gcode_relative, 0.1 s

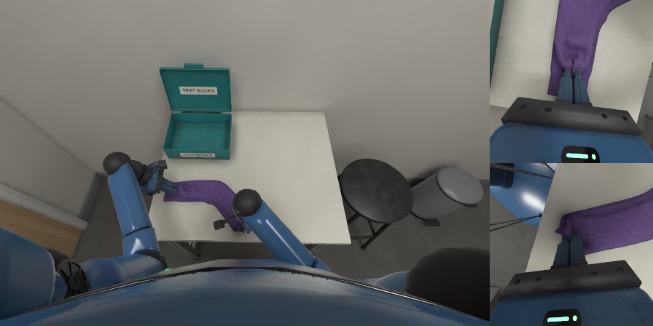R 307 1 816, 4 3 -100, 81 59 5, 6. L 428 269 828, 2 -50 -87, -100 -3 0, 6. Base. Head 0 60. Camera 96 0 1600, 50 0 -87, 0 -100 0

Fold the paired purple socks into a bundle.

T1 G91 G1 X0.0 Y0.0 Z0.0 A0.0 B0.0 C0.0 S7.1
T2 G91 G1 X-0.2 Y7.3 Z-0.6 A0.0 B0.0 C0.0 S7.6
